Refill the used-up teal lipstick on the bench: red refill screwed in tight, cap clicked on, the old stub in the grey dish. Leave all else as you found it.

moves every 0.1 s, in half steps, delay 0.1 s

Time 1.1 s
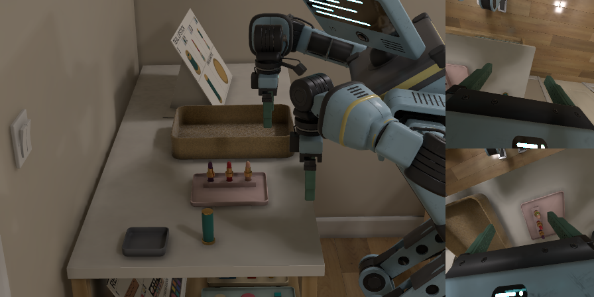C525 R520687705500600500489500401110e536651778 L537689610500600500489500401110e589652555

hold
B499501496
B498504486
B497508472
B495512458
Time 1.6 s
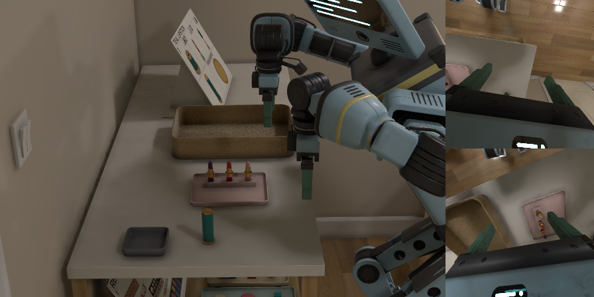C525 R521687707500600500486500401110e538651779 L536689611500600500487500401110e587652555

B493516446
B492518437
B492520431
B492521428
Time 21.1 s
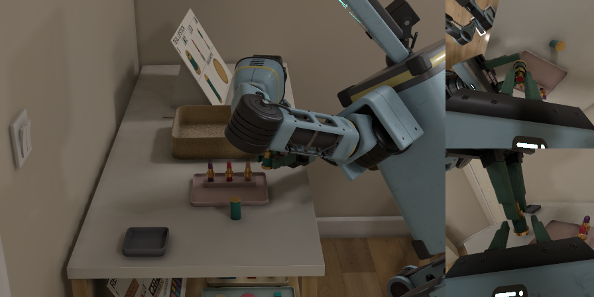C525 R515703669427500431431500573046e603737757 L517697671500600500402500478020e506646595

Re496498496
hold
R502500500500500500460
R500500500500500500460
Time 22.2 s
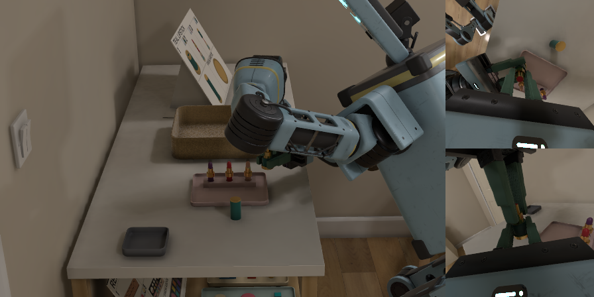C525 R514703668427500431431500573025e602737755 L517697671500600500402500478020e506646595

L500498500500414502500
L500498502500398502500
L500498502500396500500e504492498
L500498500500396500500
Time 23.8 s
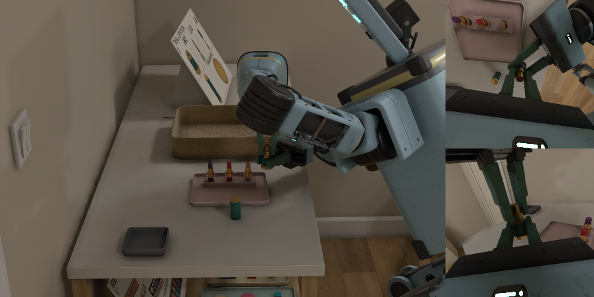C525 R514703669427500431431500573025e602737756 L517697670501600500600499495020e512635594

L500498502500398500500e510482501
L498498500500398502500
L498498500500396502500
L500498502500396502500
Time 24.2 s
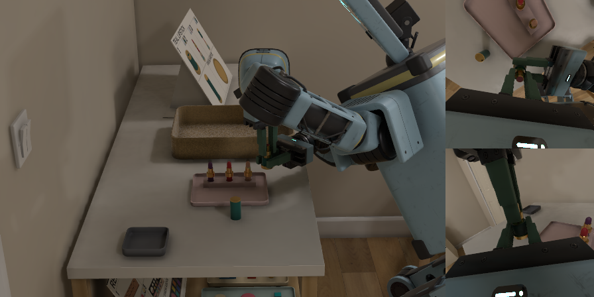C525 R514703668427500431431500573025e602737755 L517696670500600500575500566020e515630595

L500498502500398502500e517474506
L498498502500396500500
L498498500500396500500
R502500498500500500500 L498498500500398502500
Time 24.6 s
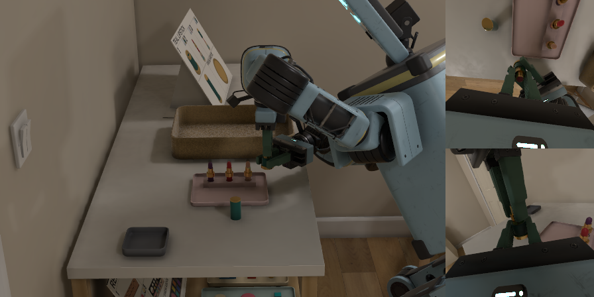C525 R514703668427500431431500573025e602737755 L518696671501600500505500600020e519624596

L498498500498396502500
L498498500498396502500
L498498502500404502514e528466515
L498498500500440502500
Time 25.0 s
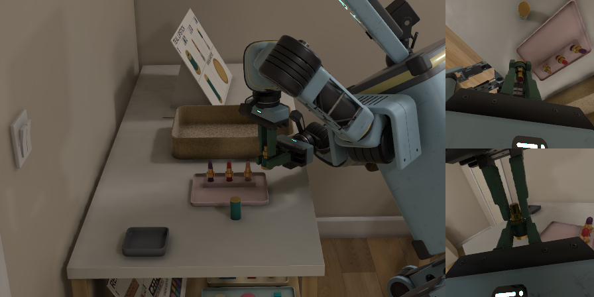C525 R514703668427500431431500573025e602737755 L517696671501600500433500574020e526616599

Le498502500
hold
hold
R500498500
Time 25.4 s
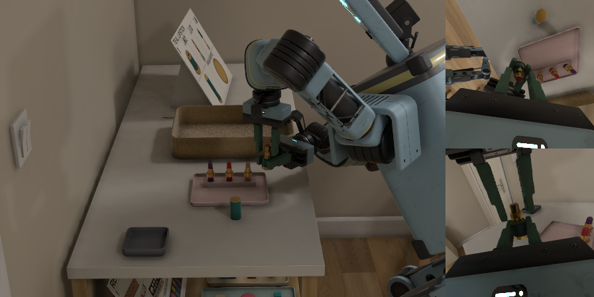C525 R514703668427500431431500573025e602737755 L517696671500600500416500554034e527614599

hold
hold
hold
L500500500500542500500
L500500500500586500500
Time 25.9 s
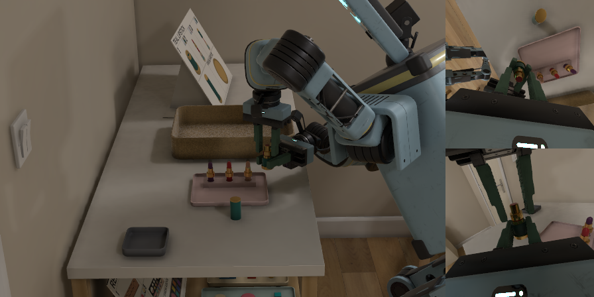C525 R514703668427500431431500573025e602737755 L517696671500600500418500558034e527614599

L500500500500602498500
L500500500500600498500e469540486
L500500500500602500500
L500500500500602500500
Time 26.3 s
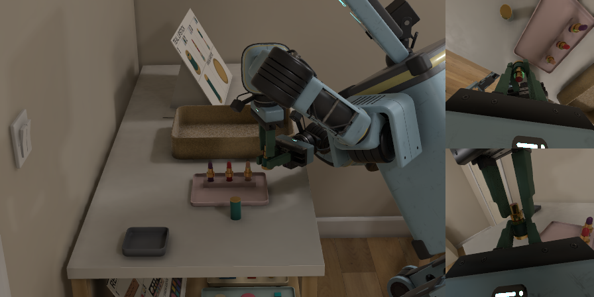C525 R514703668427500431431500573025e602737755 L517696671500600500480500598034e521622596

L500500500500602500500
L500500500502602500500
L500502500500602500500e481530494
L500500500500602500500
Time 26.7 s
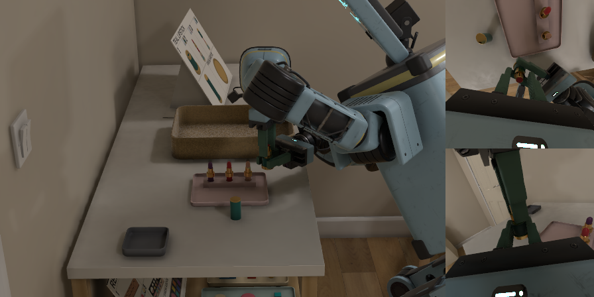C525 R514703668427500431431500573025e602737755 L517696671500600500555500584034e516628595

L500500502500602498500
L502500500500602498500
L500500500500602500500
L500500500500600500500
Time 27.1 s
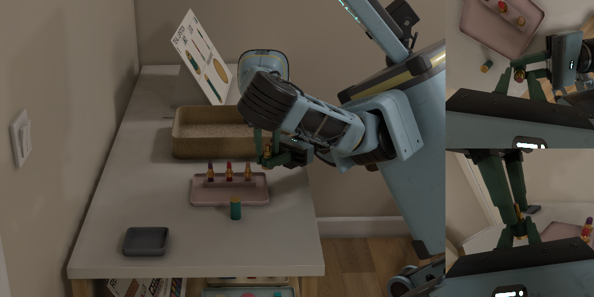C525 R514703668427500431431500573025e602737755 L517696671500600500598500522034e513633594

L500500500500602500500e486524498
L500500500500602500500
L500500500500602498500
L500500500500602498500
